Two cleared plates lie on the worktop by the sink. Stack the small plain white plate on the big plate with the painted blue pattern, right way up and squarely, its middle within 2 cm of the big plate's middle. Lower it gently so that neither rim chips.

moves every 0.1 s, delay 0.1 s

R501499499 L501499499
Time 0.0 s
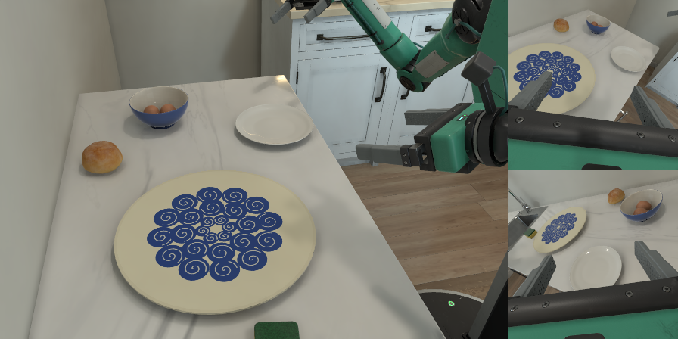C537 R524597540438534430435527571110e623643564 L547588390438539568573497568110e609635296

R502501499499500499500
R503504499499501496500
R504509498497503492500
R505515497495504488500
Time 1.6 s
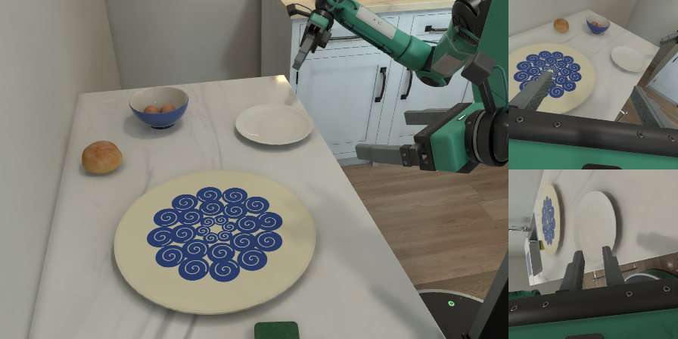C537 R530628537455555429500579562026e637640565 L547588389438539568573497568110e609635296

R504521496494506484500
R503520495494506484500
R502516495495504488500
R501512496497502493500
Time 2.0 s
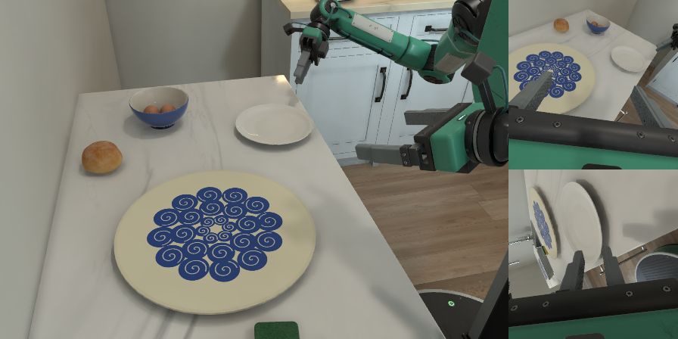C537 R531637535463558427523582553026e638639566 L547588389438539568573497568110e609635296

R501507497499501496500
hold
hold
hold
hold
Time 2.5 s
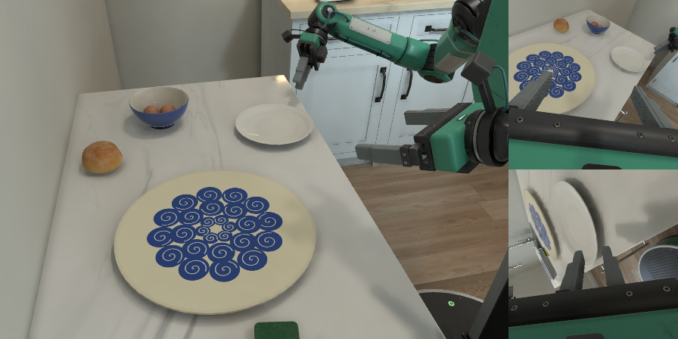C537 R531639534464558427526581552026e638639567 L547588389438539568573497568110e609635296

hold
R502498499
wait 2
R500500498
R497506493
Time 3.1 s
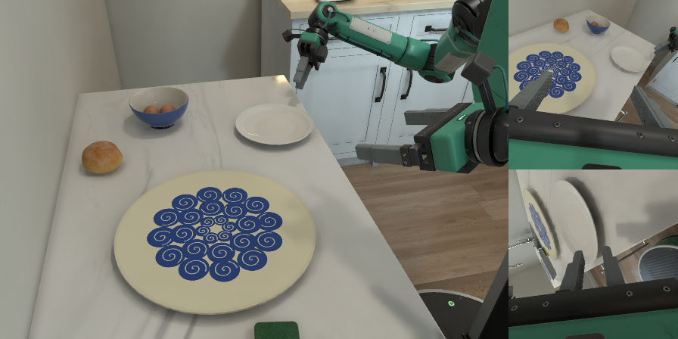C537 R531639534464558427526581552026e638639567 L547588389438539568573497568110e609635296

R493513487
R490518482
R490520479
R491517478
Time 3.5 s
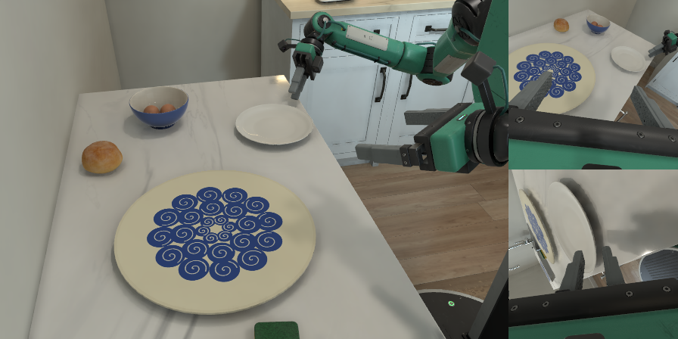C537 R526647527465558427526581552026e635641565 L547588389438539568573497568110e609635296

R492512479
R492507481
R493504482
R494505485
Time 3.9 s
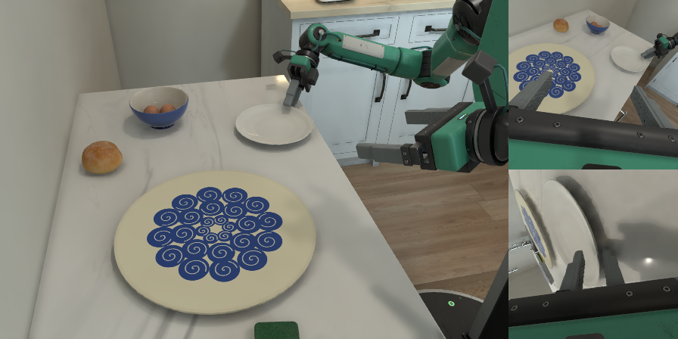C537 R523650520464559427526581553025e632642565 L548587390438539568573497568110e609635296

hold
hold
hold
R498504493499500501475 L500500499
R498504494
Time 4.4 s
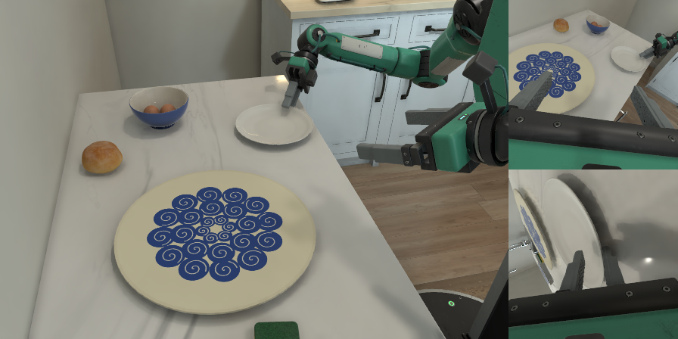C537 R523650519465559428526581553025e631642565 L547588390438539568573497568110e609635296

R499502496
hold
R503498501 L504498500
L503499501
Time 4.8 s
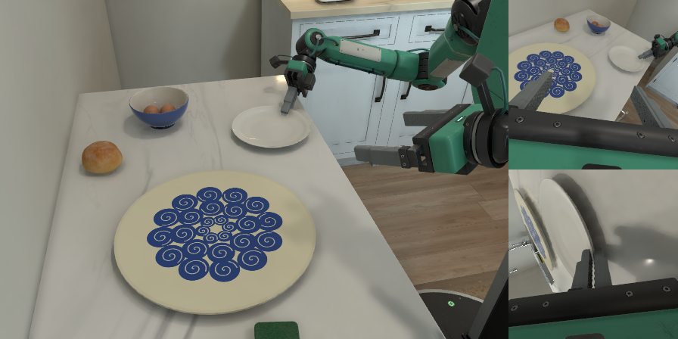C537 R521651517464558427525581552005e632643564 L547588389438539568573497568110e609635296

R502499501
R501499500 L501499499
L501499498
R501498499
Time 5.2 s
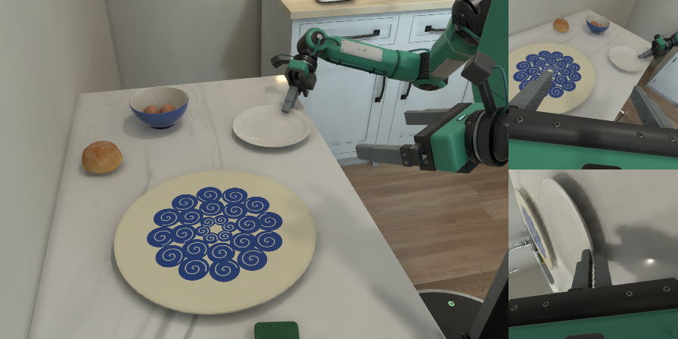C537 R522651518464558427525582552005e632643564 L547588390438539568573497568110e609635296

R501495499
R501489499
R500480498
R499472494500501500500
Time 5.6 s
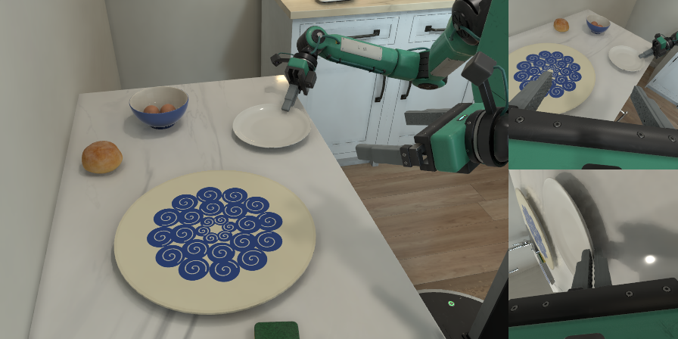C537 R522648517464558427526581552004e630642565 L547588389438539568573497568110e609635296

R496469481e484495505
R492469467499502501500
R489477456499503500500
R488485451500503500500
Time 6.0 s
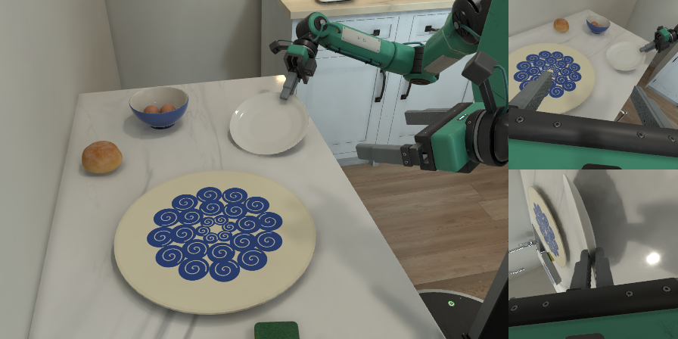C537 R519636507462558428527581552009e622639567 L547588389438539568573497568110e609635296

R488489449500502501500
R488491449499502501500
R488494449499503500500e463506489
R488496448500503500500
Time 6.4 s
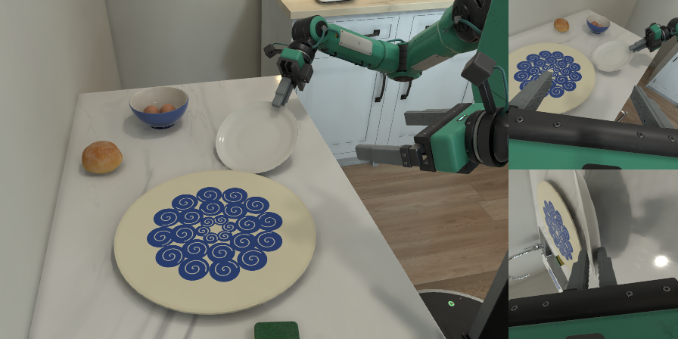C537 R513632485460558429529581551014e606639566 L547588389438539568573497568110e609635296

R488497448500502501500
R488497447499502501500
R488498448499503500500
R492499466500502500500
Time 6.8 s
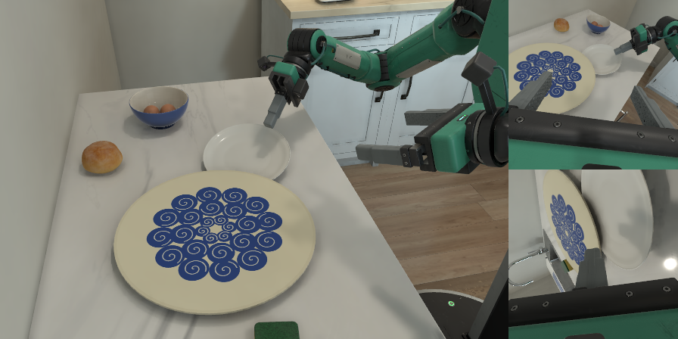C537 R507631463457558431531581549000e589645554 L547588389438539568573497568110e609635296

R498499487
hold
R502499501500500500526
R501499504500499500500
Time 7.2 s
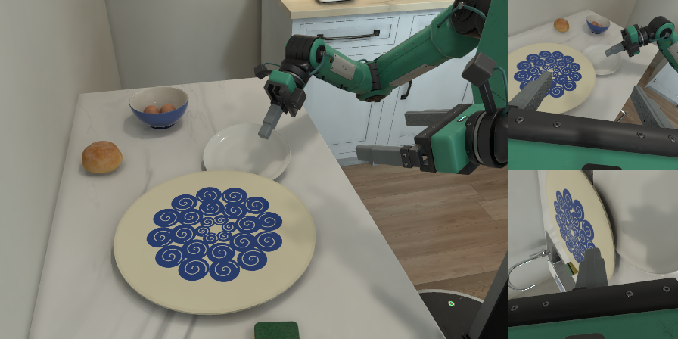C537 R505631457456558432532581549000e587646552 L547588389438539568573497568110e609635296

R500499511500498500500
R501499524501496500500
R502498537502493500500
R502499546502491500500
